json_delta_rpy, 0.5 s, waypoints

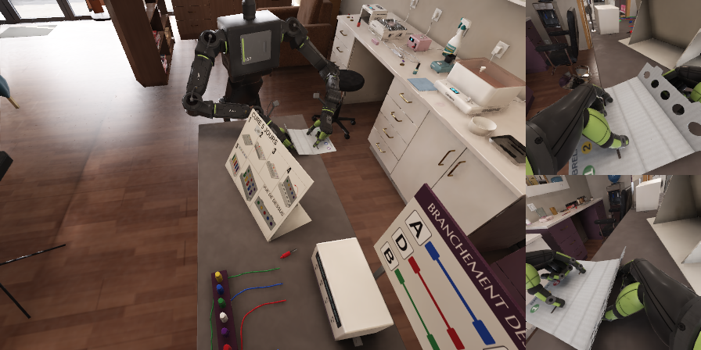R 518 1 13, 15 72 -68, 98 -21 0, 50, tips 16 1 126, 15 89 127, 6 44 71, -10 40 63, -21 39 56. L 538 105 15, -11 -54 -83, -98 20 0, 52, tips 16 -1 124, 15 -92 125, 6 -44 74, -10 -40 66, -21 -39 60. Base. Camera 1287 -508 842, -59 27 -76, 42 91 0

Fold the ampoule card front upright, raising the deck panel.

{"right": {"position": {"x": 1.8, "y": -0.8, "z": -2.0}, "rotation": {"roll": -0.4, "pitch": 0.2, "yaw": -0.1}, "grip": 0.51, "thumb": {"thumb_x": -0.6, "thumb_y": 0.9, "thumb_z": -0.5}, "index": {"index_x": -0.2, "index_y": 0.5, "index_z": -0.1}, "middle": {"middle_x": 0.0, "middle_y": 0.0, "middle_z": -4.0}, "ring": {"ring_x": 0.1, "ring_y": 1.2, "ring_z": -3.4}, "little": {"little_x": 0.0, "little_y": 1.0, "little_z": -2.8}}, "left": {"position": {"x": -4.2, "y": -9.1, "z": 10.0}, "rotation": {"roll": 0.3, "pitch": -0.2, "yaw": 0.0}, "grip": 0.45, "thumb": {"thumb_x": -8.0, "thumb_y": -9.0, "thumb_z": 0.0}, "index": {"index_x": -0.8, "index_y": -1.0, "index_z": -0.1}, "middle": {"middle_x": 0.0, "middle_y": 0.1, "middle_z": 0.5}, "little": {"little_x": 0.0, "little_y": 0.0, "little_z": -0.3}}}
